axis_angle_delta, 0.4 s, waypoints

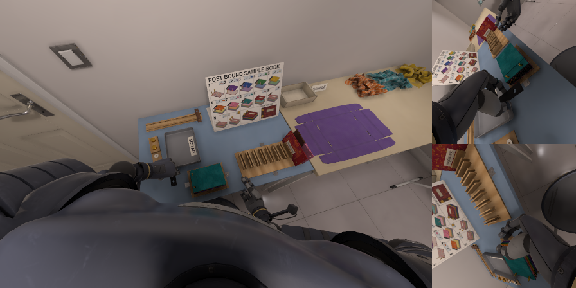R 279 -73 109, 74 67 -5, 21 -30 -93, 17, tips 15 31 125, 23 63 126, 6 63 126, -10 40 66, -22 39 59. L 231 246 98, 15 8 -98, -48 88 0, 10, tips 15 -30 125, 15 -65 126, 7 -45 67, -10 -41 59, -21 -41 54. Base. Head 13 63. Camera 111 16 736, 44 10 -89, 23 -97 0

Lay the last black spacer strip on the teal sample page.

right position: 10.0 -10.6 -0.4; rotation: 0.01 0.18 0.98 26.2; gripper: 1.7; thumb: 0.0 0.0 0.0; middle: 0.0 0.0 0.0; ring: 0.0 0.0 0.0; little: 0.0 0.0 0.0
left position: 0.4 -8.1 2.0; rotation: -0.84 0.54 -0.03 0.7; gripper: 0.0; thumb: 0.0 -0.5 -0.1; index: 0.1 0.6 -0.2; middle: 0.0 0.0 0.0; ring: 0.0 0.0 0.0; little: 0.1 0.1 0.1
base: 0.0 0.0 0.0
